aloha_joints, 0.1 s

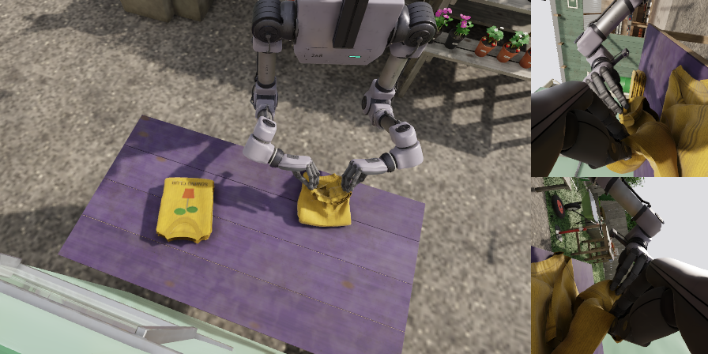R joints -1 1 130 67 -85 -93, 441 -65 107, 63 48 -61, -30 88 38, 0, tips 14 40 125, 21 53 126, 5 55 128, -11 47 122, -28 48 109. L joints 0 -3 129 63 -87 -94, 446 55 107, 63 -48 -61, 30 88 -37, 0, tips 14 -38 126, 21 -52 126, 5 -52 128, -11 -47 122, -28 -48 109. Torso joints 391. Base. Camera 885 -218 1138, -41 0 -91, -3 100 1
[0.004, -0.052, 2.257, 1.107, -1.521, -1.640, 0.00, 0.014, -0.038, 0.126, 0.021, -0.052, 0.126, 0.005, -0.052, 0.128, -0.011, -0.047, 0.122, -0.028, -0.048, 0.109, -0.011, 0.015, 2.272, 1.162, -1.482, -1.615, 0.00, 0.014, 0.040, 0.125, 0.021, 0.053, 0.126, 0.005, 0.055, 0.128, -0.011, 0.047, 0.122, -0.028, 0.048, 0.109, 0.391, 0.000, 0.000, 0.000]

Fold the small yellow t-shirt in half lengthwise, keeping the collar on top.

[-0.032, -0.067, 2.273, 1.089, -1.503, -1.704, 0.00, 0.018, -0.062, 0.116, 0.020, -0.039, 0.121, 0.005, -0.041, 0.123, -0.010, -0.047, 0.122, -0.029, -0.049, 0.109, -0.043, -0.002, 2.289, 1.136, -1.470, -1.677, 0.00, 0.021, 0.082, 0.101, 0.019, 0.027, 0.113, 0.005, 0.039, 0.119, -0.011, 0.047, 0.122, -0.029, 0.048, 0.109, 0.391, 0.000, 0.000, 0.001]
